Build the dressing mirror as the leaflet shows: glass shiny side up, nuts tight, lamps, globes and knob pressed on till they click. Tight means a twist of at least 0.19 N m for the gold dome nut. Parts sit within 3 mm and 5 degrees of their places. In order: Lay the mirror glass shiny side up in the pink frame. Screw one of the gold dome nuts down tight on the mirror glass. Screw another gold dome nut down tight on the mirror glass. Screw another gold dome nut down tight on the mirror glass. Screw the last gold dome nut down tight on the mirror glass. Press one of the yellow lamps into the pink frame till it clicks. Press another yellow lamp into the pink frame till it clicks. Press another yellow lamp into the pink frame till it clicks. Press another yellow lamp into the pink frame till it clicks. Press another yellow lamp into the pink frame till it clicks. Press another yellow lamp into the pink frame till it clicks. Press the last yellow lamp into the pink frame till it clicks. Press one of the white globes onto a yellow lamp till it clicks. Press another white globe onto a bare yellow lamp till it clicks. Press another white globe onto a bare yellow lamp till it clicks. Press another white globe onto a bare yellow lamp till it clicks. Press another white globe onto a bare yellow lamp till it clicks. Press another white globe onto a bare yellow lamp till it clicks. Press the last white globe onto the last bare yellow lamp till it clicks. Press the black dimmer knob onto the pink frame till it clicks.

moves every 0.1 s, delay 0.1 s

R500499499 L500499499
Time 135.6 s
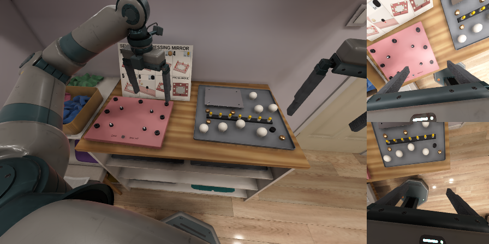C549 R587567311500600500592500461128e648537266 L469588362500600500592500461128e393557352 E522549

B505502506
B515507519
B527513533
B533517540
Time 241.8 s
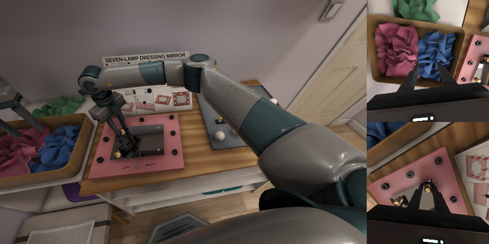C549 R428630352500600500537500593033e513558353 L357605331500600500590500543060e340556249 E481549

hold
R501499500500499500467
hold
hold
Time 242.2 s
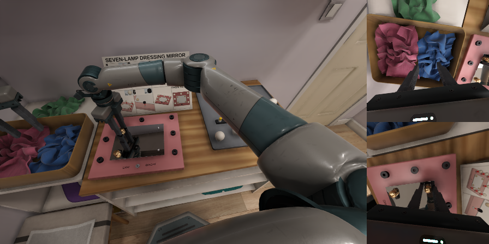C549 R428630352500600500518500598024e513558353 L357605331500600500590500543060e340556249 E481549

hold
R502499499500504501500
R502499499500522501500
R502499499500543500500
R502499499500558500500
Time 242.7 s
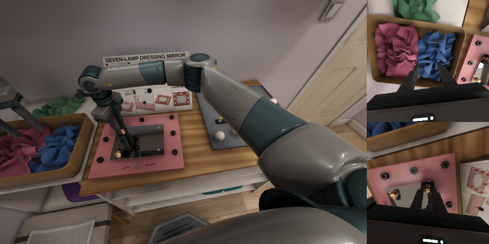C549 R428630352500600500526500597024e514558353 L357605331500600500590500543060e340556249 E481549

R501499499500564500500
R501499499500565500500
R501499499500565500500e497509498
R501499499500565500500
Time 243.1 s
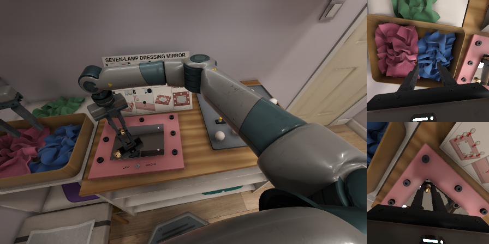C549 R428630352500600500584500554024e513559353 L357605331500600500590500543060e340556249 E481549

R501499499500566500500
R501499499500566500500
R501499499500566500500
R501499499500566501500
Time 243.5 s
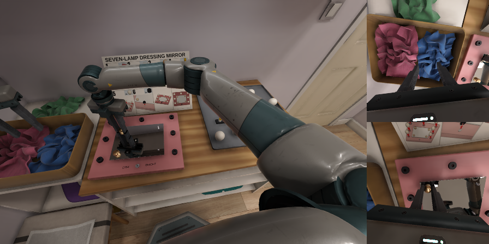C549 R428630352500600500597500477024e513561353 L357605331500600500590500543060e340556249 E481549

R501499499500565501500
R501499499500565501500
R501499499500566501500
R501499499500566500500
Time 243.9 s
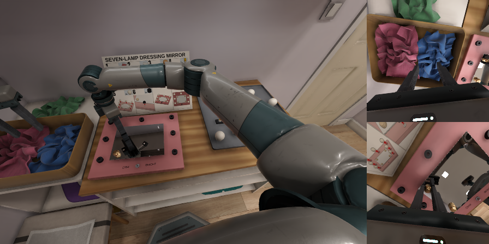C549 R428630351500600500552500415024e513562353 L357605331500600500590500543060e340556249 E481549

R501499499500566500500
R501499499500566500500
R501499499500563500500
R501499499500545500500
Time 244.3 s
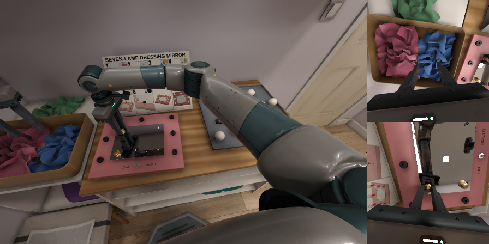C549 R428630351500600500476500403025e513564352 L357605331500600500590500543060e340556249 E481549

hold
R501499499500508500500
hold
hold
